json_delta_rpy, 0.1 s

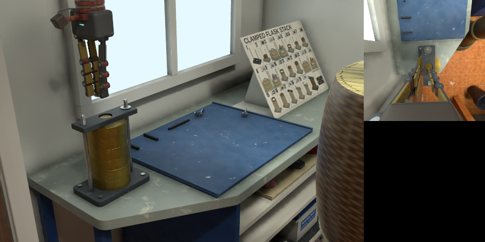R 634 308 259, 1 0 -100, -100 -8 -1, 23. Base. Camera -200 819 568, 68 -63 -38, -69 -73 -3

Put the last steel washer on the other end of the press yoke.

{"arm": {"position": {"x": -6.5, "y": 17.8, "z": -2.7}, "grip": 0.00}}
